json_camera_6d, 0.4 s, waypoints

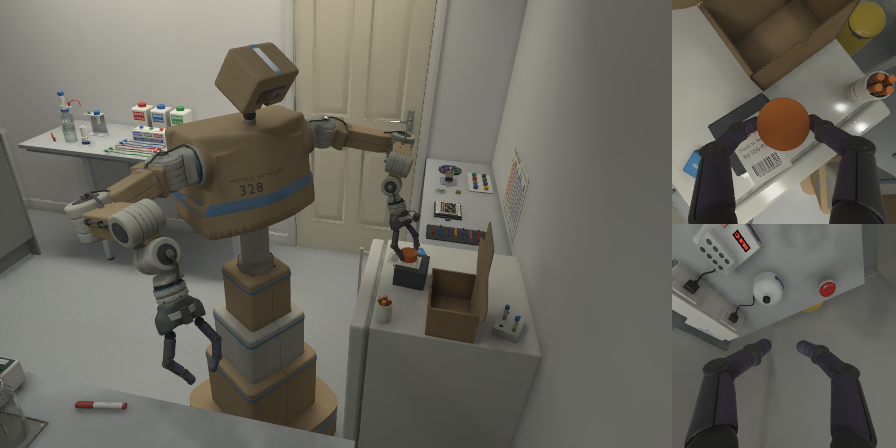R -259 282 889, 31 94 12, 72 -32 62, 29, tips 0 -23 146, 0 23 146. L 242 97 1548, 26 95 18, -73 32 -60, 50, tips 0 33 145, 0 -33 146. Base. Camera 991, 4 -87 -49
{"right": {"position": [-0.259, 0.282, 0.889], "rotation": [-0.622, 0.104, 0.776, 0.719, -0.315, 0.619], "gripper": 0.029, "thumb": [0.000, -0.023, 0.146], "index": [0.000, 0.023, 0.146]}, "left": {"position": [0.242, 0.097, 1.548], "rotation": [0.631, -0.024, -0.775, -0.731, 0.316, -0.605], "gripper": 0.050, "thumb": [0.000, 0.033, 0.145], "index": [0.000, -0.033, 0.146]}, "base": [0.000, 0.000, 0.000]}

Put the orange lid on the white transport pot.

{"right": {"position": [-0.260, 0.282, 0.889], "rotation": [-0.621, 0.106, 0.777, 0.720, -0.316, 0.618], "gripper": 0.029, "thumb": [0.000, -0.023, 0.146], "index": [0.000, 0.023, 0.146]}, "left": {"position": [0.242, 0.097, 1.548], "rotation": [0.631, -0.024, -0.775, -0.731, 0.316, -0.605], "gripper": 0.035, "thumb": [0.000, 0.001, 0.133], "index": [0.000, 0.014, 0.125]}, "base": [0.019, -0.016, 0.086]}
